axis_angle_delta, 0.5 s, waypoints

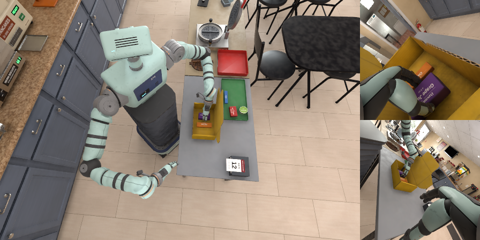R 474 -224 239, 2 18 -98, 9 98 18, 81, tips 13 -10 103, 18 89 104, 3 90 105. L 353 222 33, 0 0 -100, -64 77 0, 43, tips 13 -12 105, 18 -67 106, 3 -68 106. Base. Camera 600 -229 1171, -29 25 -93, 70 71 -3

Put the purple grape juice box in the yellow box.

right position: 0.0 0.0 0.0; rotation: -0.59 0.80 -0.05 0.1
left position: 0.0 0.0 0.0; gripper: 5.2; thumb: 0.0 0.6 0.0; index: 0.0 -0.5 0.0; middle: 0.0 -0.5 0.0
base: 0.0 0.0 0.0
